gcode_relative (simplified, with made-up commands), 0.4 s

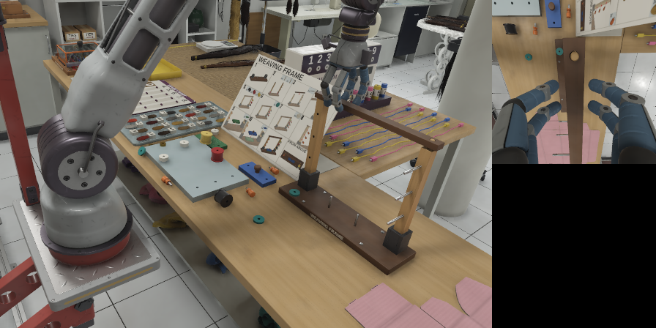R 870 -94 305, 1 -2 -100, 100 3 1, 42, tips 19 -29 147, 18 29 146, -18 29 147, -18 -28 146. Base. Camera 119 -678 648, 54 67 -51, 81 -59 8

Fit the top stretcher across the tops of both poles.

G91 G1 X-10.3 Y0.4 Z22.4 A0.0 B0.0 C0.0 S41.6
